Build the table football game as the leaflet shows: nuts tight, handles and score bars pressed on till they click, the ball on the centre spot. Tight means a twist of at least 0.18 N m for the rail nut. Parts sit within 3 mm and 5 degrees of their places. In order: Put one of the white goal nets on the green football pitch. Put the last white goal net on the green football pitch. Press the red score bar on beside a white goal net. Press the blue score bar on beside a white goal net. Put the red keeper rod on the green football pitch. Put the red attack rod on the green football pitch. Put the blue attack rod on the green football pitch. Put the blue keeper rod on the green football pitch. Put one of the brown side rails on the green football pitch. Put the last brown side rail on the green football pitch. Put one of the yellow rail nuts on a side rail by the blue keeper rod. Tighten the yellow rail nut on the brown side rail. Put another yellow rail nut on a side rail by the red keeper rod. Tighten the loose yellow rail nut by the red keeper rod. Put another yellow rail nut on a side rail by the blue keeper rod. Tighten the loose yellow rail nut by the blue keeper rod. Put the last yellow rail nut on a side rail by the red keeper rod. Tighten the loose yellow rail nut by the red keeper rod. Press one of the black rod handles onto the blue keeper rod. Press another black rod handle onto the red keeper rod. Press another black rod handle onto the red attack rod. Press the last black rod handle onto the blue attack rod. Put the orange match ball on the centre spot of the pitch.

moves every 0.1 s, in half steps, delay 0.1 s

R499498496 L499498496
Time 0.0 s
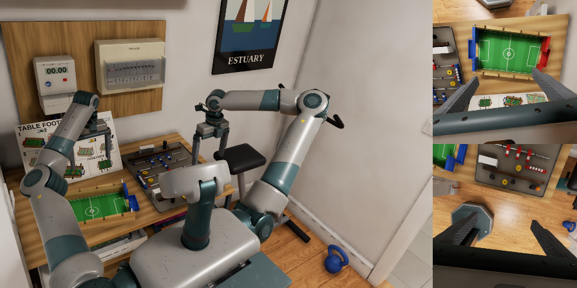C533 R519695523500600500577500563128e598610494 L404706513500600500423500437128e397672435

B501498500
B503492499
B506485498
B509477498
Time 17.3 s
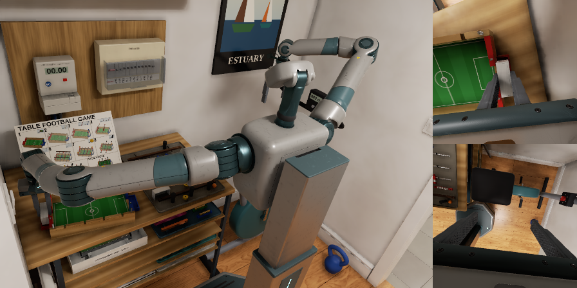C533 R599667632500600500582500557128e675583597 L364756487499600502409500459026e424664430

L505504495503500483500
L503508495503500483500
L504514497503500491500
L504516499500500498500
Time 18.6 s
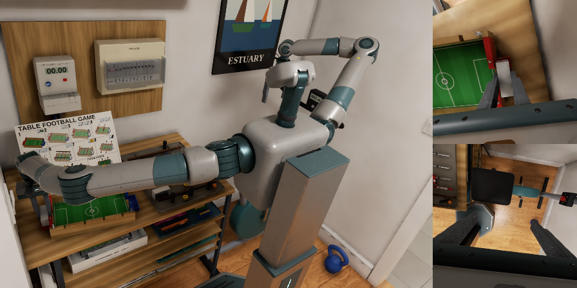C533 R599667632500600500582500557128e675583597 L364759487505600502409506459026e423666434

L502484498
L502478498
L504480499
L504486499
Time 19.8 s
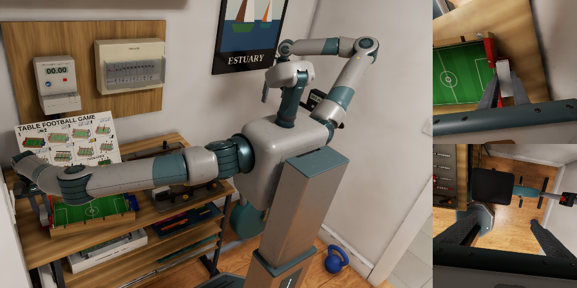C533 R599667632500600500582500557128e675583597 L364758486509600504409510459026e423666434

L504514499497498507500
L504508499
hold
hold
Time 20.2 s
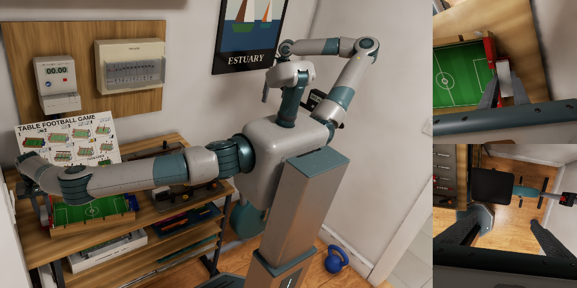C533 R599667632500600500582500557128e675583597 L364759487505600502409506459026e424666434

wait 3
L502500500
L502492500
L502484500
L502478500
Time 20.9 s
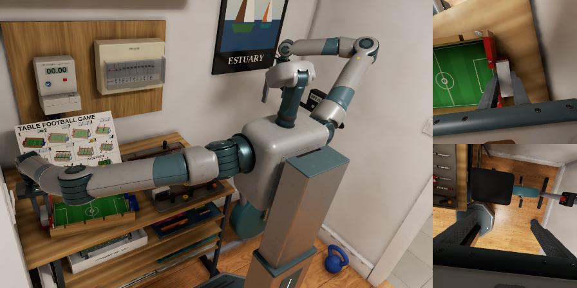C533 R599667632500600500582500557128e675583597 L364759487506600502409506458026e424666434

L504478499
L504486499
hold
hold
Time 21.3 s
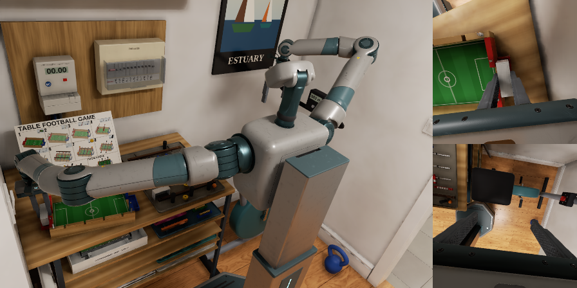C533 R599667632500600500582500557128e675583597 L364756486506600503409506458026e424665433

hold
L504500499501500496500
L506504501503502491500
L506512501503502493500
L506518501502500498500
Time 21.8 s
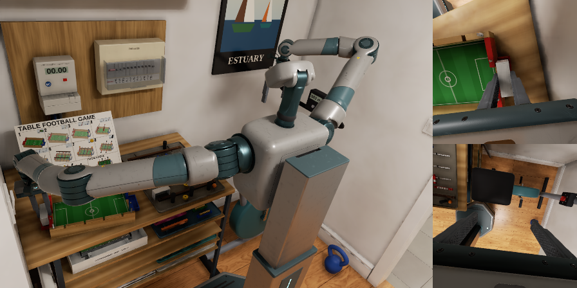C533 R599667632500600500582500557128e675583597 L364757486507600503409508458026e424665434

L504518501499498504500
L504514499
L504508499499500504500
L504508499
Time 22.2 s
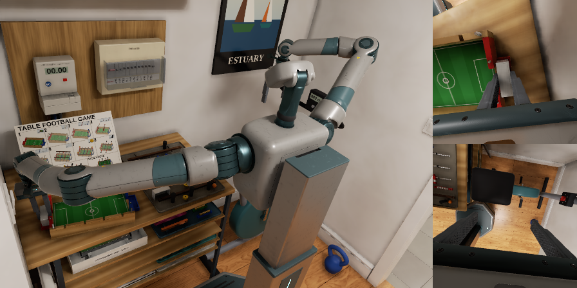C533 R599667632500600500582500557128e675583597 L364759487507600502409507459026e423666434

hold
hold
hold
hold
L504500499
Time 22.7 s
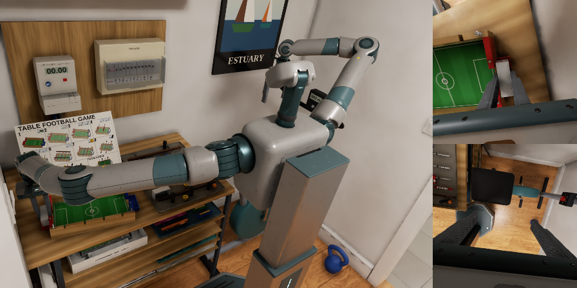C533 R599667632500600500582500557128e675583597 L364759487506600502409506459026e423667434

L504492499
L504484499
L504478499
L504478499
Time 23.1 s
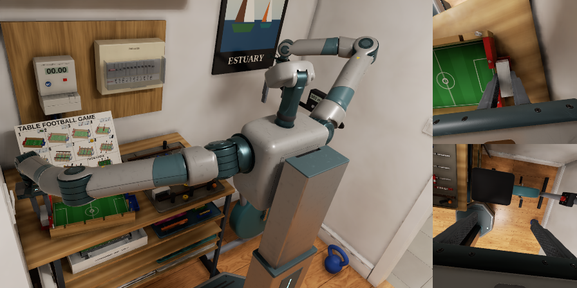C533 R599667632500600500582500557128e675583597 L364758487506600503409507459026e424666434

hold
hold
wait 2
L504498499496500499500
L504498501491500497500
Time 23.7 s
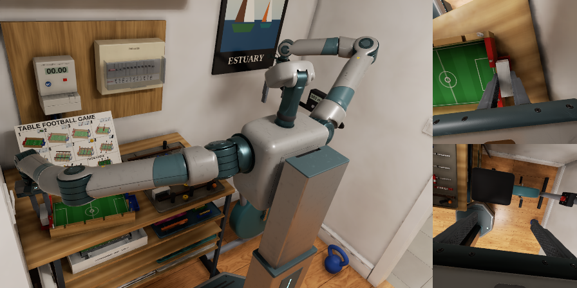C533 R599667632500600500582500557128e675583597 L364756487506600503409507459026e424665433

L504500501490500498500e491502532
L504502501490500498500
L504504501
L504506501
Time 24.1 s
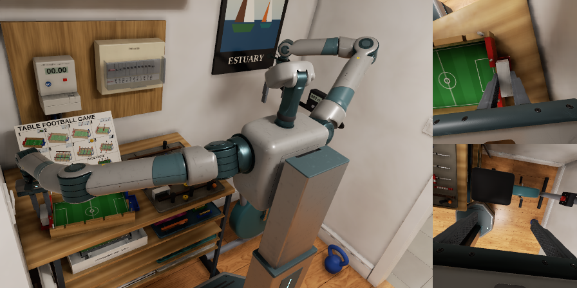C533 R599667632500600500582500557128e675583597 L364757487507600497409505459026e423666436

L504510499498500502500
L504512499499500504500
L504510499497500507500
L504508499497500507500
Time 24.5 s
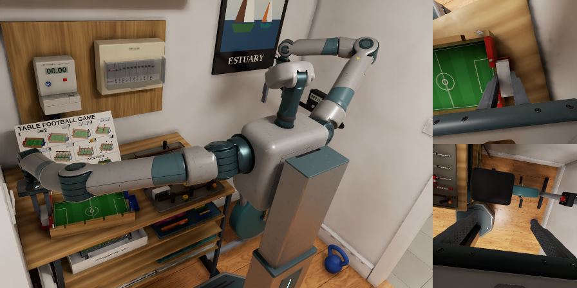C533 R599667632500600500582500557128e675583597 L364759487506600496409504459026e423666437

hold
hold
hold
hold
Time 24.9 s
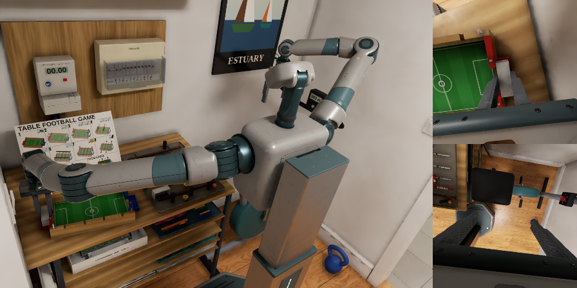C533 R599667632500600500582500557128e675583597 L364760487503600494409501459026e423666437

L502500500502500502514
L502500500502500502512
hold
L502496500500500500500
hold
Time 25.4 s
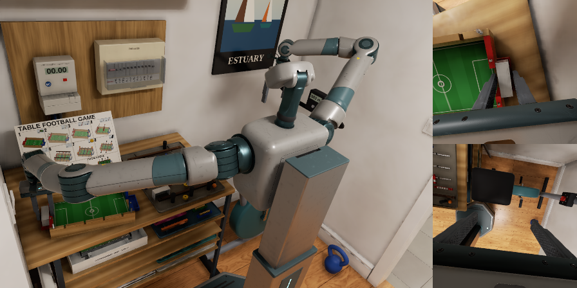C533 R599667632500600500582500557128e675583597 L364760487503600495409500459038e423666436

hold
hold
L502482500
L502464500
L502434500
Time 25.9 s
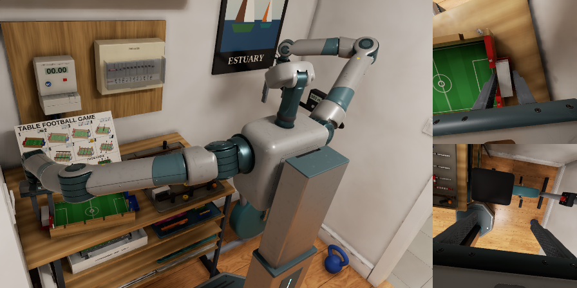C533 R599667632500600500582500557128e675583597 L364760487503600494409500459038e423666436

L504414499
L510410500
L524422509
L554440524500498500500
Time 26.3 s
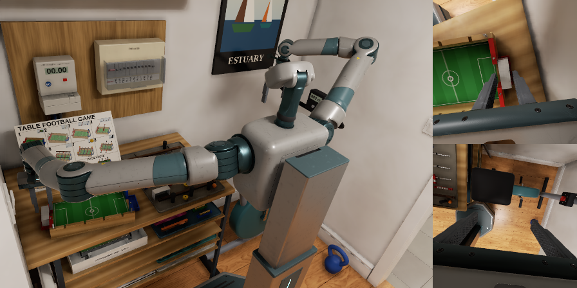C533 R599667632500600500582500557128e675583597 L364750487503600494409500459038e423662433

L587456539500496500500
L618468557502494500500
L637478564502494500540e507484477
L648486570504492499540
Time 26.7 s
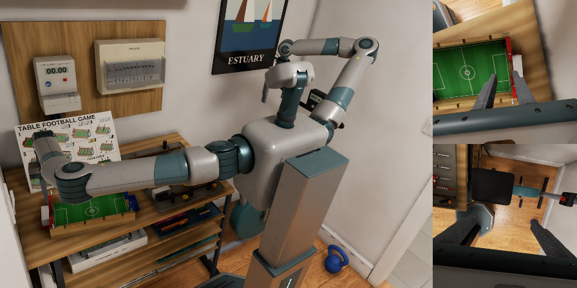C533 R599667632500600500582500557128e675583597 L376740493502600495410499457038e424659428

L653494572504492499540
L653500572504492497528
L653504572502494498500
L653506572502494498500
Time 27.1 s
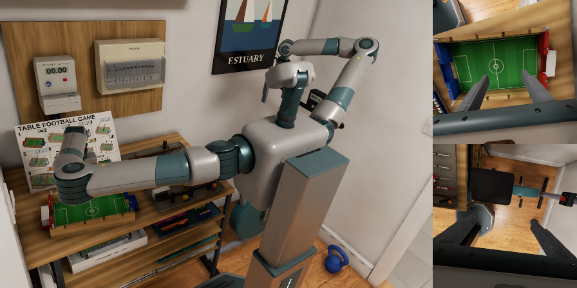C533 R599667632500600500582500557128e675583597 L396739503501600496411499454078e425658427

L653508572502494500500
L653512572504492499500
L653514572e483522575
L650516570504494499500e485530585
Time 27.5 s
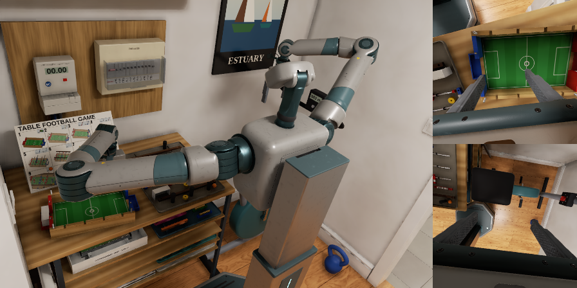C533 R599667632500600500582500557128e675583597 L420740515501600497413499451096e423661434

L650518570502494500500e485534601
L650522568502492500500
L648526568502492500500
L640532566
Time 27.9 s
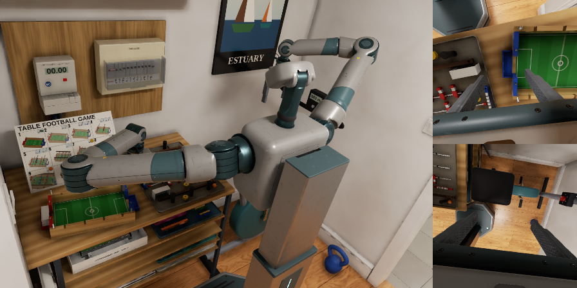C533 R599667632500600500582500557128e675583597 L448743528500600499415499447096e421666449

L627538559504494499500
L596538544
L565534526
L532524511
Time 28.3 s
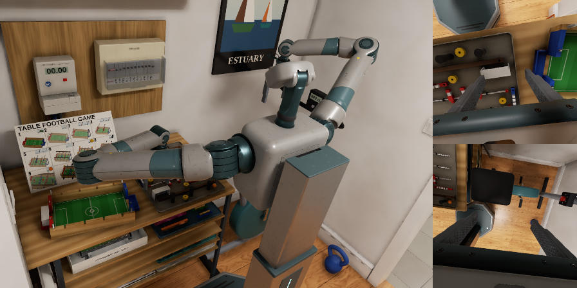C533 R599667632500600500582500557128e675583597 L468749538499600500417499444096e422676468

L515512504
hold
hold
hold
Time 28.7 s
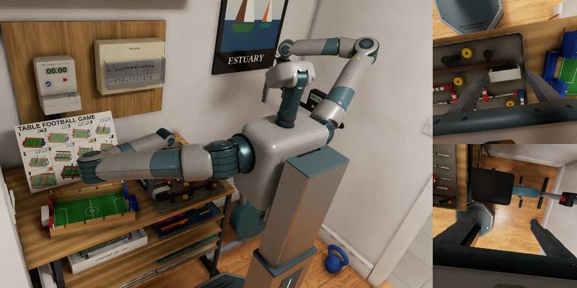C533 R599667632500600500582500557128e675583597 L473752540500600500418500443096e423679471

hold
L500498498
L497498496
L497500496
L497500496
hold
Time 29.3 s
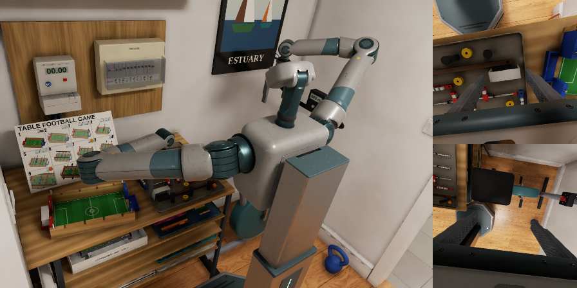C533 R599667632500600500582500557128e675583597 L472752540500600501417500444096e423679471

hold
hold
L500508502
L499516504e501502508
L501528504
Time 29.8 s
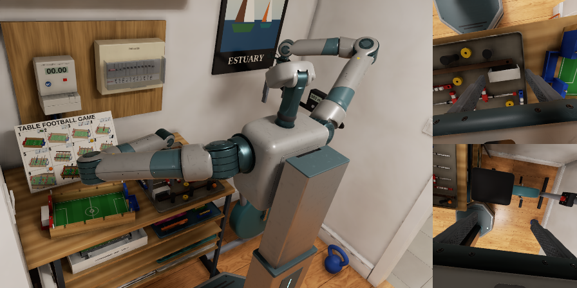C533 R599667632500600500582500557128e675583597 L472753540500600500417500444096e423679471

L500534502
L502534500
L500528498500498500500
hold
